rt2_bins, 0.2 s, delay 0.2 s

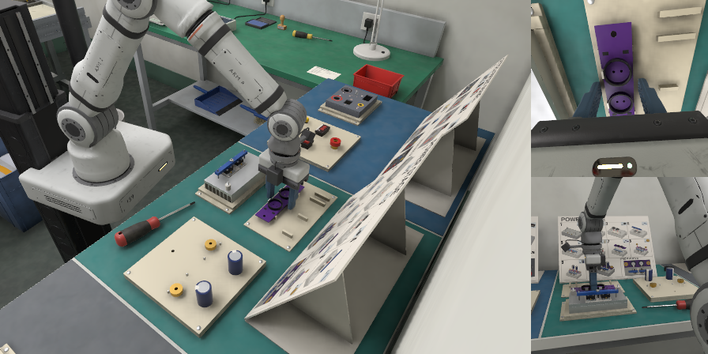R 578 40 23, -1 0 -100, 97 -24 0, 52. Camera 790 -610 671, -28 71 -65, 92 39 3

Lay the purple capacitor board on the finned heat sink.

0 128 128 128 128 128 128 178
